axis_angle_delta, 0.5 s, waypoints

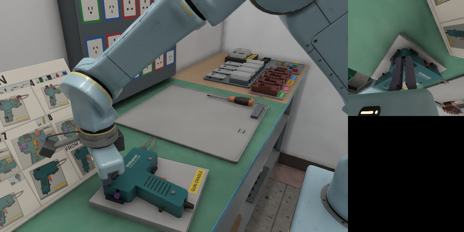R 533 295 65, 0 0 -100, 89 -47 0, 6. Base. Camera 199 555 414, 48 -75 -46, -84 -55 1

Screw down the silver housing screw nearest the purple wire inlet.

position: 0.0 0.0 0.0; rotation: -0.01 -0.02 -1.00 8.6; gripper: 0.0
base: 0.0 0.0 0.0
